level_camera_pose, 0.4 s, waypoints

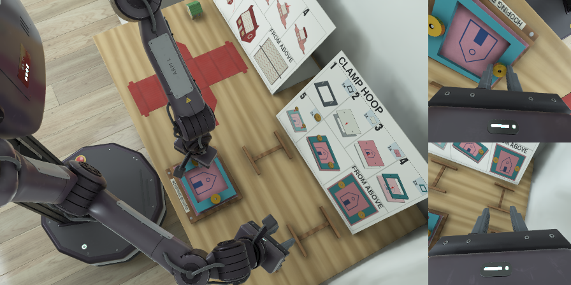R 182 948 118, 63 71 32, 68 -30 -67, 40. L -27 1090 351, 0 100 0, -85 0 52, 25. Base. Camera 1134, 2 94 35, 100 -2 0
R546737280563571532568470433040 L493772338500600500415500552025 B500500500

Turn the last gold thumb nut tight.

L493773338500600500433500574037
